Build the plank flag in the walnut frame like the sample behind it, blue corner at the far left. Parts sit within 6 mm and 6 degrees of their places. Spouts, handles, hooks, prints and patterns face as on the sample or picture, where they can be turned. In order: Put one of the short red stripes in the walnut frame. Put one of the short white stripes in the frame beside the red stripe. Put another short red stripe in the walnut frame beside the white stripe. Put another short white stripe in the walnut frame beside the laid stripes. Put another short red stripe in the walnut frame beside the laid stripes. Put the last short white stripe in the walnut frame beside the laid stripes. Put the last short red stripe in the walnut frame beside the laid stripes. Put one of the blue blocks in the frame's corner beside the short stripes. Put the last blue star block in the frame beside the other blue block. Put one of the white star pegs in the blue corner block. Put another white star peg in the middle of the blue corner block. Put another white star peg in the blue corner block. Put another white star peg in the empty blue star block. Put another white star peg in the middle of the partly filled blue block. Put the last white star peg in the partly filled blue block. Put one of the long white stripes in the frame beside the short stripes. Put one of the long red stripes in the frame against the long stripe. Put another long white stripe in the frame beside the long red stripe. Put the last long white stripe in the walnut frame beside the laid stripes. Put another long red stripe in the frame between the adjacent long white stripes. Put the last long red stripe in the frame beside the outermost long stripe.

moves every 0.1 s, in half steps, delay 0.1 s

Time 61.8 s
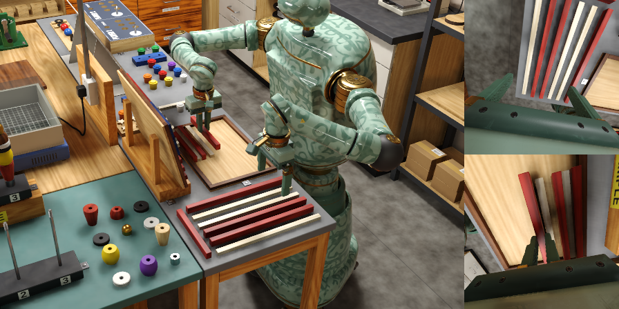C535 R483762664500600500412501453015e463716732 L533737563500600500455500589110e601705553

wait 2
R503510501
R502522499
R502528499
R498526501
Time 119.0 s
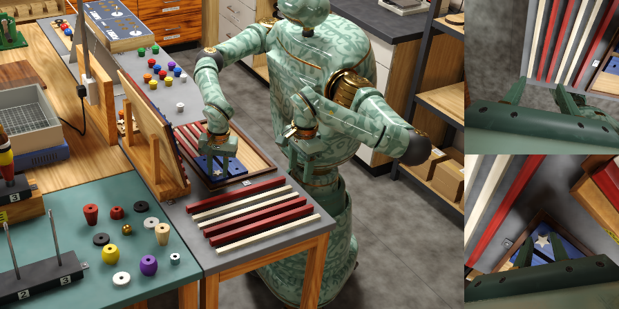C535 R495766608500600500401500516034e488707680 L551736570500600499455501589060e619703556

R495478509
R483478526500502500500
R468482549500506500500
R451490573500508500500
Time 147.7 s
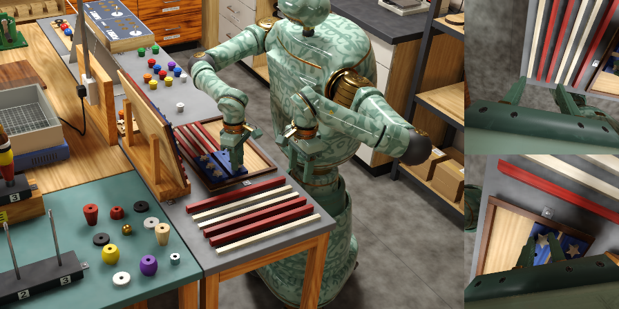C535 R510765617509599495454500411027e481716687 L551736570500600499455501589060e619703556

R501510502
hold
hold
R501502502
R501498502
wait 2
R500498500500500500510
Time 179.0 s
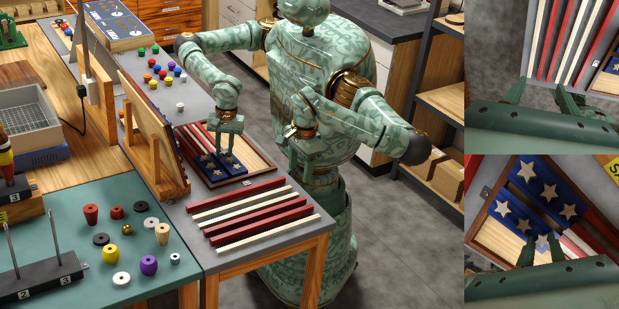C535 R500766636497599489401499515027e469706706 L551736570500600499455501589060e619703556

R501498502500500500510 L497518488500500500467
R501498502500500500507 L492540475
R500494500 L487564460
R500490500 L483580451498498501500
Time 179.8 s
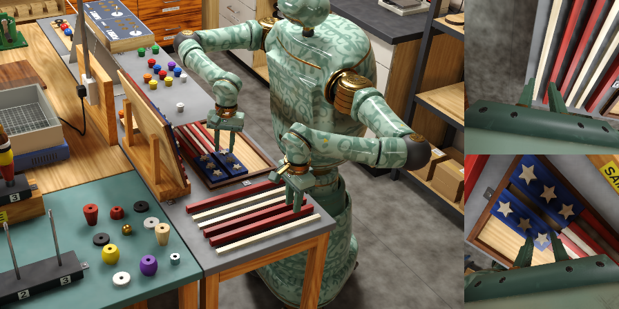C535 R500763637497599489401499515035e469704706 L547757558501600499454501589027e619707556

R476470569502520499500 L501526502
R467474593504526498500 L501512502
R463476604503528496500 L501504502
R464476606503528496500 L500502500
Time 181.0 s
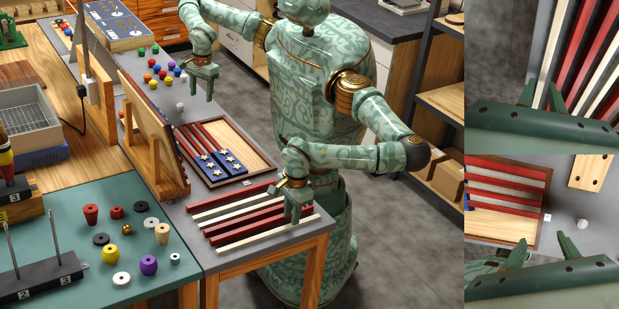C535 R480747694498600495423501564060e470691768 L547765558500600499454501589027e620708556

R463474607505528497500
R463476607505528497500
R464476606505528497500
R465476603504528498500
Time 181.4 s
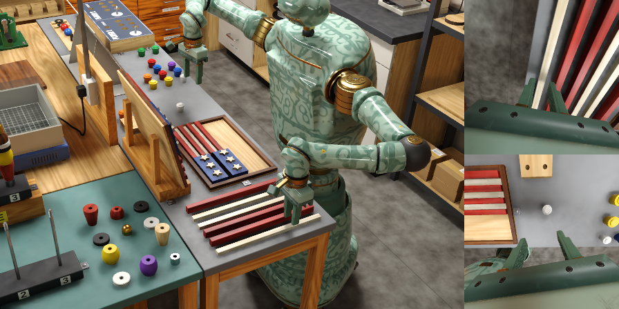C535 R472741717499600497438501579060e482694789 L547765558500600499454501589027e620708556

R473480582504522500500
R480486556504516500500
R487492533
R493496517502504499500
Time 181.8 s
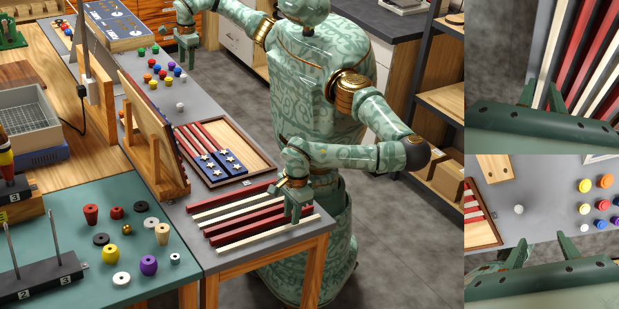C535 R466737734500600499452501588060e492700799 L547765558500600499454501589027e620708556

R497498508
R500498504
hold
hold
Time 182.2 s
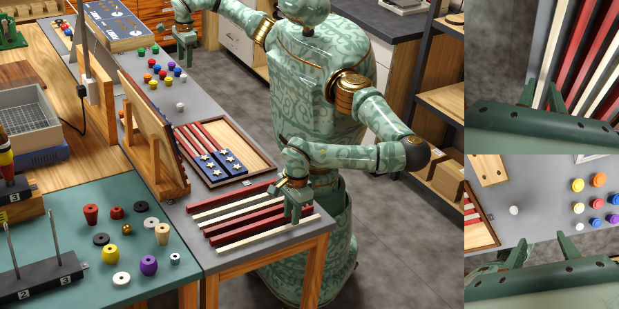C535 R465737736500600500453500589060e493700800 L547765558500600499454501589027e620708556

hold
L500512500
R500500500500502500500 L499526503498502501500
L499532503
L501528502
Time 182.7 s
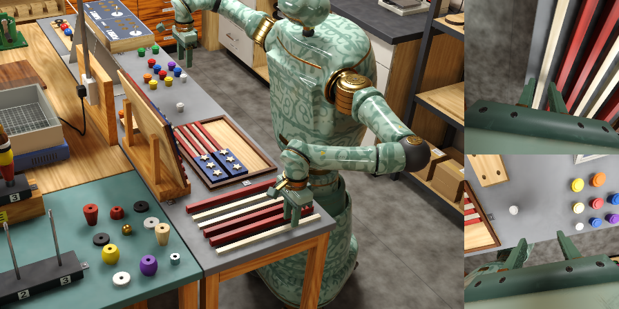C535 R465737736500600500454500589060e493700800 L546768558500600498455501589027e619708556

L502518499
hold
hold
hold
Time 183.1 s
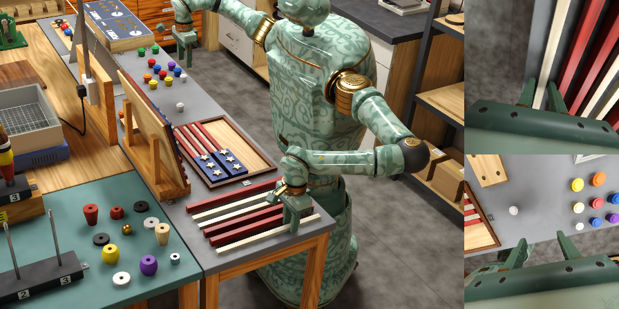C535 R465737736500600500454500589060e493700800 L546772558500600498455501589027e619709556

L500498500500500500473
hold
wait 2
L501496502
L501490502
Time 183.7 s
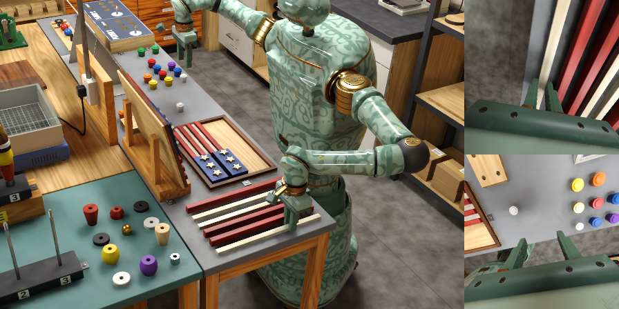C535 R465737736500600500454500589060e493700800 L546772558500600498455501589015e619709556

L500480500
L500470500
L499464503
L499460507500502500500
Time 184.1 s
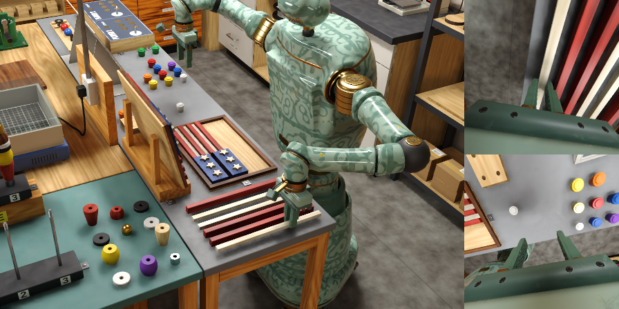C535 R465737736500600500454500589060e493700800 L546768558500600498455501589015e619708556

L495466522501512502500
L489478547501524502500
L485488565500532500500
L482494573500536500500
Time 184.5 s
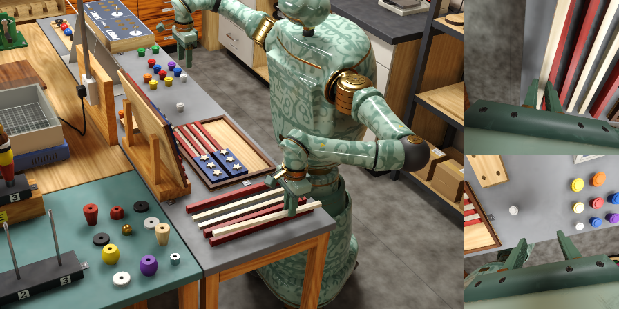C535 R465737736500600500454500589060e493700800 L545761563499600498463501593015e618707556

L482498573503538501500
L482498573503538501500
L482498573501536502500
L480500574501536502500
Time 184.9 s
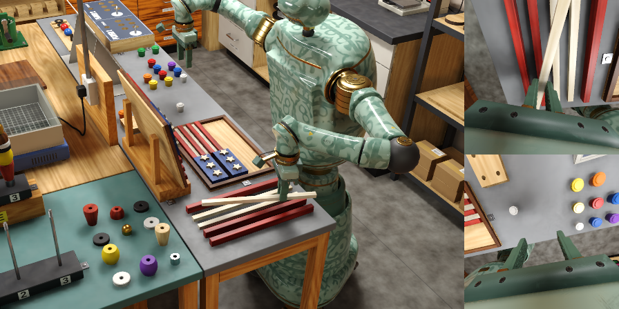C535 R465737736500600500454500589060e493700800 L541761578498600499490501599015e611708554

L479500572501536502500e444496494
L478498570501536502500
L477496571501536502500
L475498572503538501500
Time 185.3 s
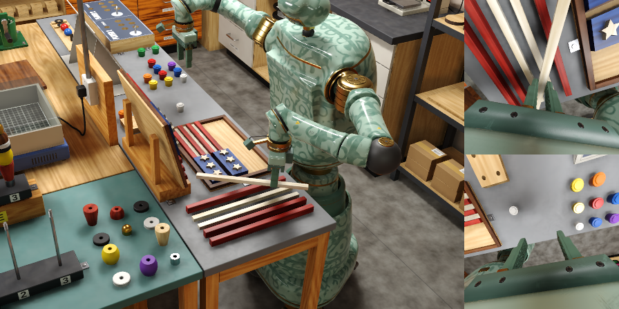C535 R465737736500600500454500589060e493700800 L537761594497600499517501599015e598708552

L473498568503538501500
L472498567501536502500
L469498566501536502500
L468498567501536502500
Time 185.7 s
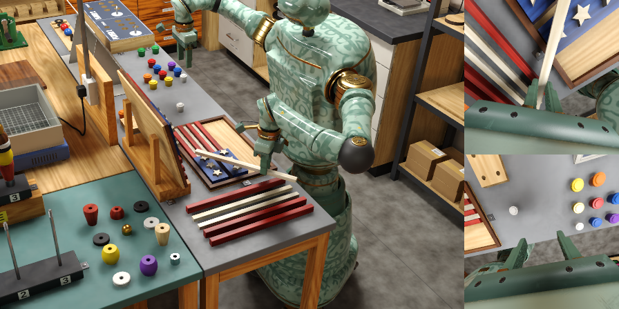C535 R465737736500600500454500589060e493700800 L531760609497600500543501590015e581708554

L467498565503536501500
L466498563503536501500
L466498563504536503500
L467500565502536504500
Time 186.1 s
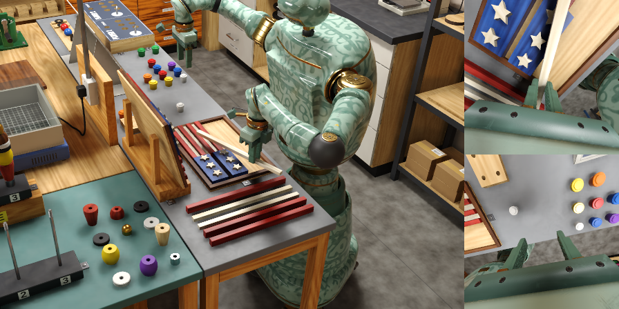C535 R465737736500600500454500589060e493700800 L524760622497600502566500575015e563709559

L467500565501538502500
L466500563501538502500
L471504551503530501500
L482512533503518501500
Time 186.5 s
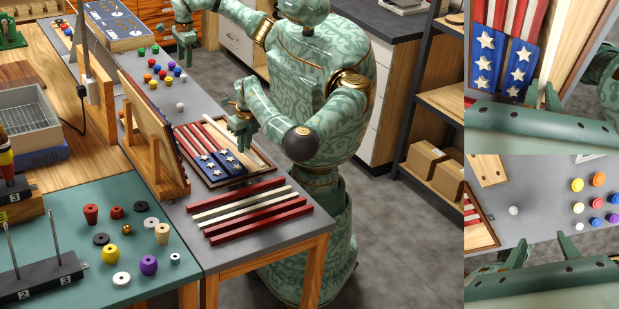C535 R465737736500600500454500589060e493700800 L516760636497600504584501554015e548710568

R502498499 L492514515501508502500
L498510505501504502500
L499504503
hold
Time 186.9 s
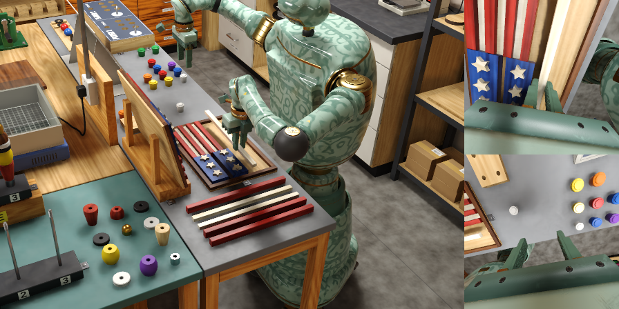C535 R465737736500600500454500589060e493700800 L513763641497600505589501546015e544713572

hold
hold
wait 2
L503514501e501518502
L504528500500502500500e503530501
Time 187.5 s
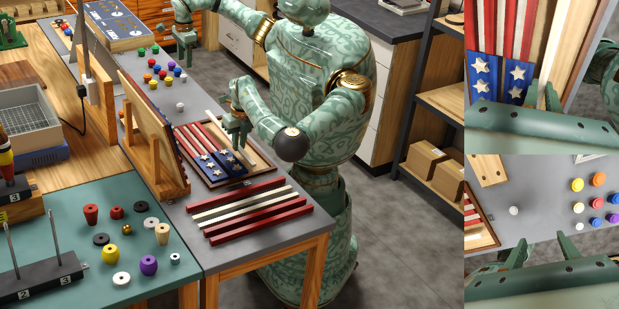C535 R465737736500600500454500589060e493700800 L513763641496600505589501546015e544713572

L505528497e505528497
L505520493
L505512496497500499500
L504508498495500498500
